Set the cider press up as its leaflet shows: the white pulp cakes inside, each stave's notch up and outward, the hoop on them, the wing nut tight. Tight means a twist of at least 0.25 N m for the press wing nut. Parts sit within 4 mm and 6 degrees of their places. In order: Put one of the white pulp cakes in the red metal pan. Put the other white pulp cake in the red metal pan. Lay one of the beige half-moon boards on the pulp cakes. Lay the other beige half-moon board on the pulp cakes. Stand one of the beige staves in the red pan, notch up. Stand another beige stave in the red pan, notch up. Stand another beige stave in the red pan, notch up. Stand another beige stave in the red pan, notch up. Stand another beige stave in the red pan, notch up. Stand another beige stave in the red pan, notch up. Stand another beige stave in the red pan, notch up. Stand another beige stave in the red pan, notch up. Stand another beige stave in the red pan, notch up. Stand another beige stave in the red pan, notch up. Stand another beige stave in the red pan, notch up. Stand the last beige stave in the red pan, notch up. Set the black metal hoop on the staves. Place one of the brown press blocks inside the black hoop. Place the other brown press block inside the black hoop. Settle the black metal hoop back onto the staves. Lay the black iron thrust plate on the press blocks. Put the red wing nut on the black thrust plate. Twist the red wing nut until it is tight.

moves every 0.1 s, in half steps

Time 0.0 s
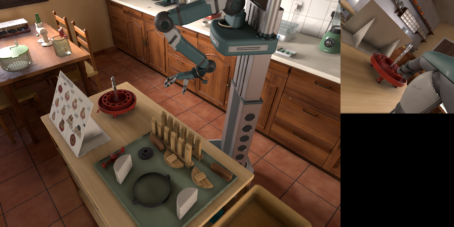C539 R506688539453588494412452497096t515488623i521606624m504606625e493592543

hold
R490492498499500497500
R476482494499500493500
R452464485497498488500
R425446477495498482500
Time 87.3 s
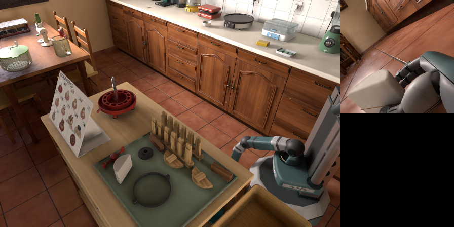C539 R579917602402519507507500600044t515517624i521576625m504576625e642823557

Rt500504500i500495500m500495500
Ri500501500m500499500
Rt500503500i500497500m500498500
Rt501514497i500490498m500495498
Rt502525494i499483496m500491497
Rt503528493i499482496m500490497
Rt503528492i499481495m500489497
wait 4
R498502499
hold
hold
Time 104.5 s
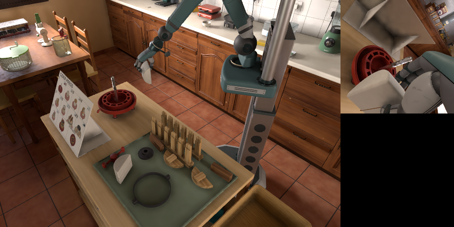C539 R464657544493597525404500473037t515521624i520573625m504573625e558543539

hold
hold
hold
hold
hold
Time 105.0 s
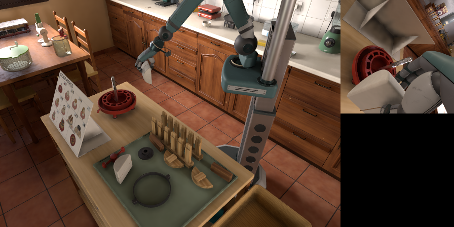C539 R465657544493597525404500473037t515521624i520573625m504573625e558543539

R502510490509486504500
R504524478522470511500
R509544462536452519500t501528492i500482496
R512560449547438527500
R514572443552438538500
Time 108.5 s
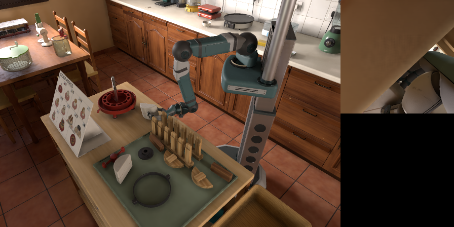C539 R471709513408500539461500408038t514520624i522573626m504573625e514618515

R505508498498500495500t501516497i499490498
R504508500
R504506500499500497500
R503504499499500497500
hold
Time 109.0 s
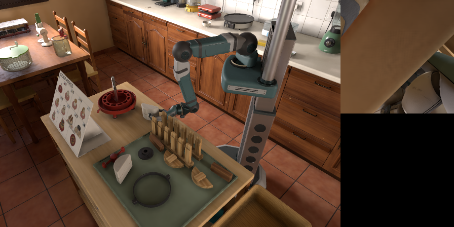C539 R472711512408503538462500407038t514520624i521572626m503573625e514618515

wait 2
Rt501512498i500493499m501496500
Rt501509499i500495499m501497500
Rt501507499i500496499
Rt501506499i500497499m500497500
Rt500505499
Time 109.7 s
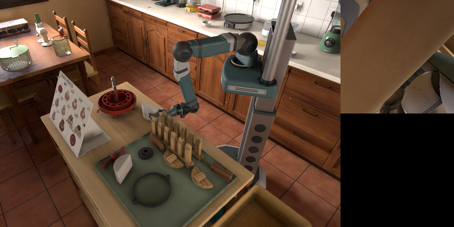C539 R472711512408503538462500407039t515519624i521573626m504573626e514618515

Ri500498500m500498500
Rt500504500
hold
Rt500503500i500499500m500499500
Rt500501500
Rt500499500i500501500m500501500
Rt500497500i500503500m500503500
Rt500495500i500506500m500505500
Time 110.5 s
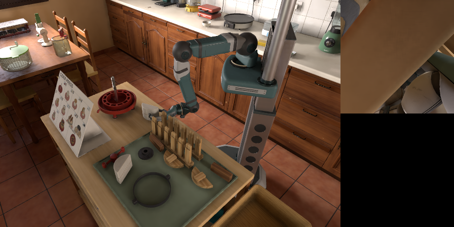C539 R472711512408503538462500407043t515517625i521575626m504575626e514618515

Rt500486499i500514499m500515499
Rt500489500
Rm500508500
Ri500502500m500502500
hold
R500498500
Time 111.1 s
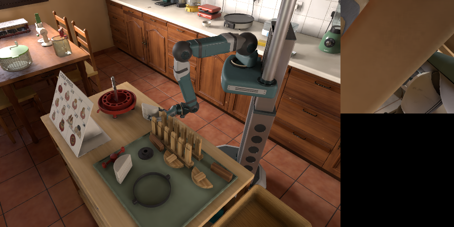C539 R472711512408503538462500408069t515505624i521588625m504588625e514618515

R500484500
R500468500
R502454501
R500446500
R499442502
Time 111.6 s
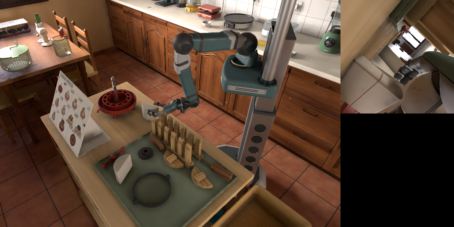C539 R472700512408503538462500407069t515505624i521588625m504588625e515608515

R499442502
R499450502
R500462500
R500478500
hold
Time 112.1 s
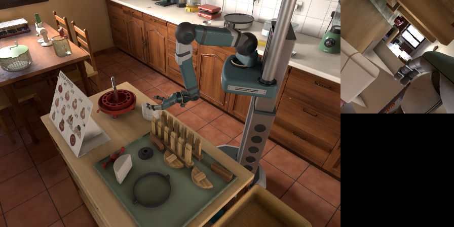C539 R472690512408503538462500407069t515505624i521588625m504588625e518596516

hold
hold
hold
R510486491493498484500t500504500i500497500m500497500
R523470481484498464500t501503500i500498500m500499500
R540458471474500442500t500503500i500498500m500497500
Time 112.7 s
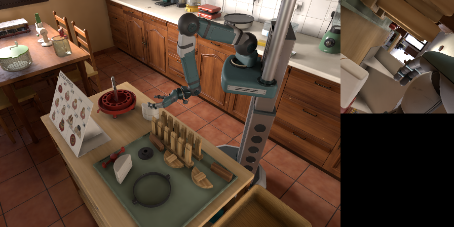C539 R476687510410523536463499407064t515507624i521586625m504587625e521586515

R553454459466506424500t500502500i500498500m500499500
R560462457461516415500t500499500i500499500
R559474459460526417500t500501500m500499500
R551484464459536425500
R542490471460544439500t500501500
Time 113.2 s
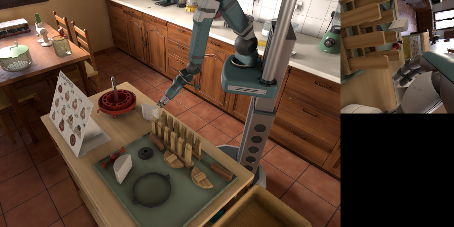C539 R492682500457586528442498419062t515508624i521585625m504585625e549551519

R530494478470538456500
R519496484481528473500
R509498493490516487500
R503500497
hold
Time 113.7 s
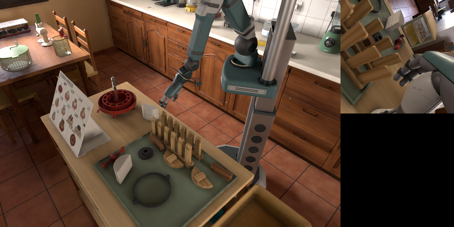C539 R497681497478595522428500430062t515508624i521585625m504585625e555547520

R499500497500500500500
B500500499
R500500500 B501500494
B503500484
B505500472
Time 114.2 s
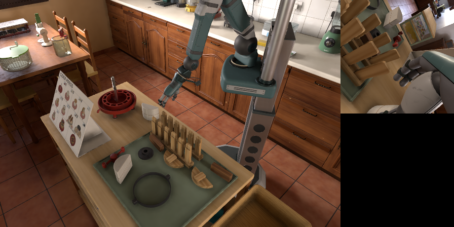C539 R495681500479595523426500433062t515508624i521585625m504585625e554548521

R499500504 B508500460
B510500450
B511499442
B512499434
R500500502 B513499429
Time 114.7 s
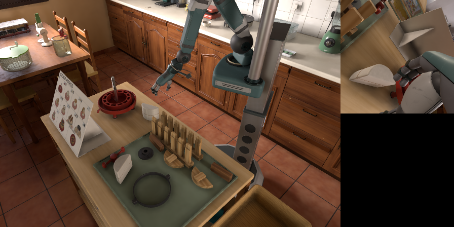C539 R485681529484595527413500450062t515508624i521585625m504585625e548547535

B514499426
B514499423
B514499423
B514499425
B514499428
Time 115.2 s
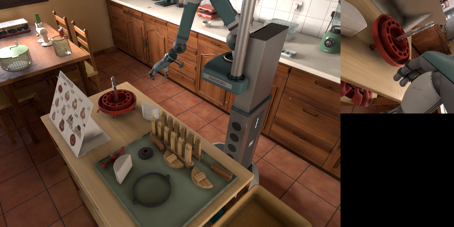C539 R482681568493595530403500477062t515508624i521585625m504585625e544548556

B513499433
B511499440
B509499449
B508499459
R499500498 B506499469
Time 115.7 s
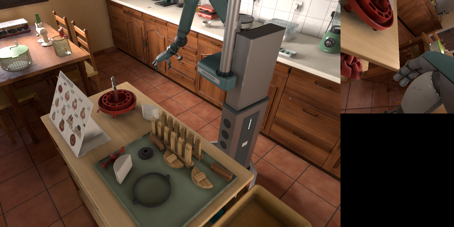C539 R487681595499595531400500497062t515508624i521585625m504585625e545548572

B504500480
hold
B507500506
B520500522
R498502501 B534501538
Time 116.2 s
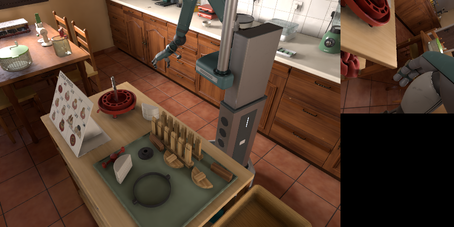C539 R484681598498595531400500495062t515508624i521585625m504585625e543548577

B546502552
B554503560
R498500499 B558503564
B557503562
B551503556
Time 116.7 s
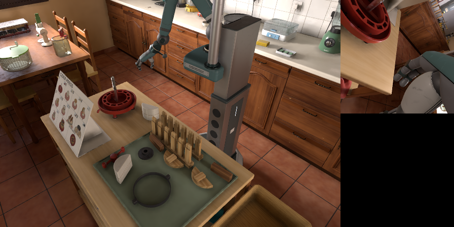C539 R456682596491595529404500473062t515508624i521585625m504585625e521548588

B542502546
B530501531
R504498500 B515501516
B504500509
R504498500 B499500515
